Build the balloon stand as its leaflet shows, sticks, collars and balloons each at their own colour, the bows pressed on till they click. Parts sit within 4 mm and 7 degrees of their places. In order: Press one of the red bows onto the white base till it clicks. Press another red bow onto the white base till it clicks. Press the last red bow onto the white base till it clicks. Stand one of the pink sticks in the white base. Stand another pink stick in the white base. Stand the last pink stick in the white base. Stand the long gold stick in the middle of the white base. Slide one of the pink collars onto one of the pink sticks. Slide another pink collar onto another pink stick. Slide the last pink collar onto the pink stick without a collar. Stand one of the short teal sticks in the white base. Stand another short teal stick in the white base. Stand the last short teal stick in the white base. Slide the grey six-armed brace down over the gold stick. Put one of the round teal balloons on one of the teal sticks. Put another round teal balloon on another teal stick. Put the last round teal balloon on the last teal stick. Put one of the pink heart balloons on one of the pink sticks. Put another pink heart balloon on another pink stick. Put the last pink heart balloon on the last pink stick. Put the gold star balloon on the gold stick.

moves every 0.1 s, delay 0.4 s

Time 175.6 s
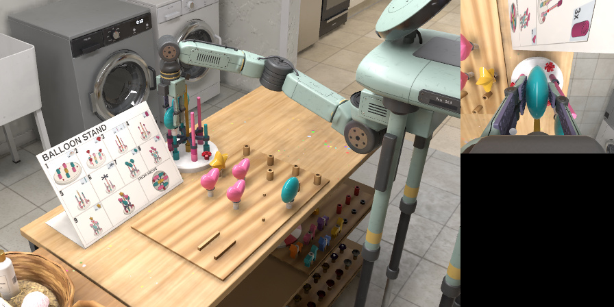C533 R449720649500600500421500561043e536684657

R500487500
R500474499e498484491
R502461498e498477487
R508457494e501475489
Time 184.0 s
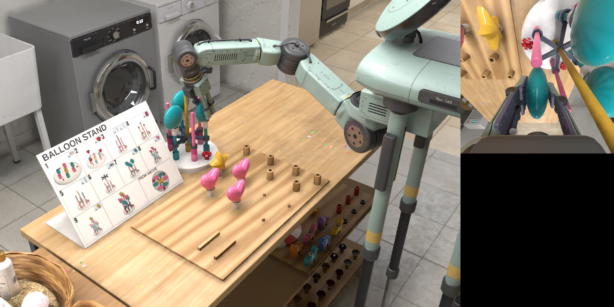C533 R475719659521594527421500562034e549673665

hold
R500501500500500500520
hold
hold
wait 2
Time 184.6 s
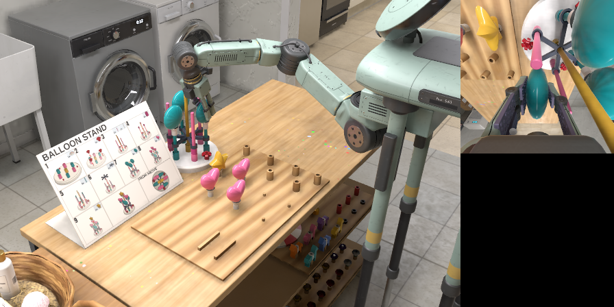C533 R475720659521594527421500562035e549673665

hold
R500494500
R500484500e501490495
R500472500e500485492
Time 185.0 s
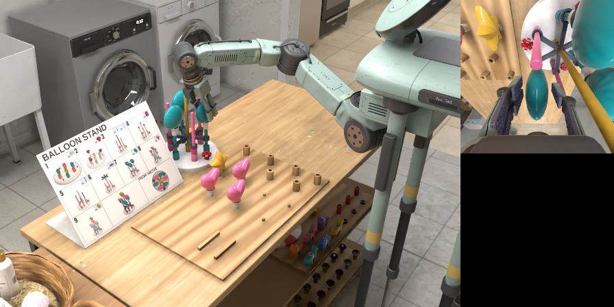C533 R475720659521594527421500562055e549673665

R500463500e500482489
R501464489498500502500e501483491
R503472470495500504500e505486495
R505486456490499508500e510495505
